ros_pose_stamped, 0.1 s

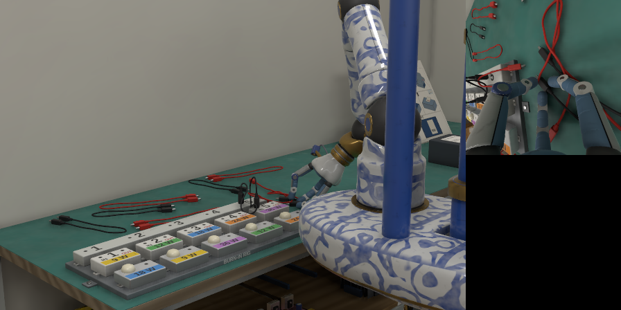R 429 -127 17, 50 45 -74, -54 -50 -67, 21, tips 0 -19 147, 17 7 146, -16 7 146. Base. Camera -801 1243 599, 71 -66 -24, -68 -73 -2
pose: {position: {x: 0.4290, y: -0.1271, z: 0.0174}, orientation: {x: -0.854, y: 0.375, z: -0.146, w: 0.330}}
gripper: {position: 0.0209}
thumb: {thumb_x: 0.0000, thumb_y: -0.0192, thumb_z: 0.1465}
index: {index_x: 0.0172, index_y: 0.0075, index_z: 0.1458}
middle: {middle_x: -0.0158, middle_y: 0.0072, middle_z: 0.1460}
base: {forward: 0.0000, left: 0.0000, turn_left: 0.000}

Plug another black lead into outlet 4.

pose: {position: {x: 0.4298, y: -0.1262, z: 0.0150}, orientation: {x: -0.854, y: 0.375, z: -0.146, w: 0.330}}
gripper: {position: 0.0230}
thumb: {thumb_x: 0.0000, thumb_y: -0.0191, thumb_z: 0.1468}
index: {index_x: 0.0166, index_y: 0.0095, index_z: 0.1465}
middle: {middle_x: -0.0166, middle_y: 0.0099, middle_z: 0.1470}
base: {forward: 0.0000, left: 0.0002, turn_left: 0.000}
